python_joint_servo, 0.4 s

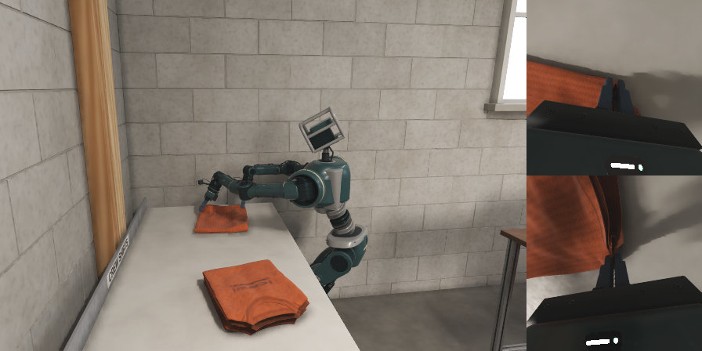R joints 83 17 -82 82 85 -80 33, 514 11 850, 7 26 -96, 52 -83 -18, 5. L joints 81 5 -75 40 41 -86 66, 696 165 849, 38 39 -84, 55 -82 -14, 9. Torso joints 289. Base. Camera -560 1793 1527, 45 -86 -23, -88 -47 0
right.servo_j([1.444, 0.301, -1.431, 1.432, 1.484, -1.389, 0.574])
right.gripper.move(0.005)
left.servo_j([1.409, 0.079, -1.304, 0.693, 0.708, -1.504, 1.146])
left.gripper.move(0.009)
torso.move(0.289)
base.move(0.000, 0.000, 0.000)

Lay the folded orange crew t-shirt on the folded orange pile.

right.servo_j([1.535, 0.231, -1.430, 1.456, 1.481, -1.483, 0.661])
right.gripper.move(0.000)
left.servo_j([1.444, 0.227, -1.290, 0.927, 0.771, -1.570, 1.201])
left.gripper.move(0.007)
torso.move(0.290)
